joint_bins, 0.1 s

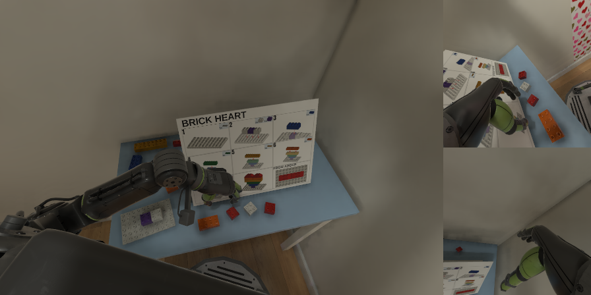R joints 109 17 -59 64 -118 104 -141, 585 -109 549, -1 0 -100, 100 0 -1, 96, tips 15 -12 123, 21 106 124, 4 106 125, -13 107 122, -28 104 102. L joints 13 38 -40 133 43 -74 -4, 306 77 96, -1 0 -100, -46 89 1, 50, tips 15 -14 124, 24 -80 125, 6 -80 125, -10 -40 66, -21 -39 59. Torso joints 472. Base. Camera 95 20 651, 58 15 -80, 25 -97 0

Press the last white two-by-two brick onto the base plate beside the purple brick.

128 128 128 128 128 128 128 255 128 128 128 128 128 128 128 128 128 128 128 128 128 128 128 129 106 119 120 96 118 149 134 128 128 128 128 128 128 128 128 128 128 128 128 128 128 128 128 128 128 128
